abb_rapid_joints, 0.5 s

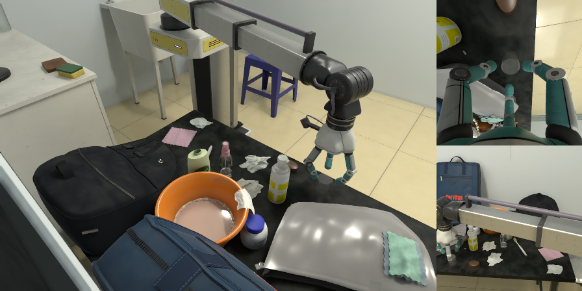R joints -72 268 268 -1 -86 -69, 362 942 815, 4 6 -100, -77 63 1, 52, tips 0 -34 147, 29 17 147, -30 17 147. Torso joints 581. Camera 920 1086 1343, -55 -53 -64, -67 74 -3
MoveAbsJ [-71.9,267.7,267.7,-1.1,-86.2,-68.7], vmax, fine, tool0;
g_MoveTo 51.8;
Set_thumb [0.0,-33.9,146.9];
Set_index [29.1,16.9,146.9];
Set_middle [-29.5,17.1,146.9];
Set_torso [580.6];

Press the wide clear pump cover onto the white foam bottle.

MoveAbsJ [-72.0,266.9,266.9,-1.1,-86.2,-68.6], vmax, fine, tool0;
Set_thumb [0.0,-33.7,146.9];
Set_index [29.1,17.1,146.9];
Set_middle [-29.4,17.1,146.9];
